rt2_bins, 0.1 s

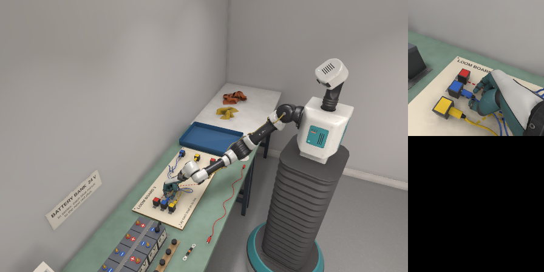R 530 -609 45, 41 10 -90, 24 -97 0, 9, tips 15 29 125, 16 64 126, 6 44 71, -10 41 63, -21 39 58. Base. Camera 1230 151 1200, -66 -48 -58, -58 81 -1

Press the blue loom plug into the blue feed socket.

0 128 128 128 128 128 128 235 128 130 128 128 126 128 128 128 129 128 128 128 128 128 128 128 128 128
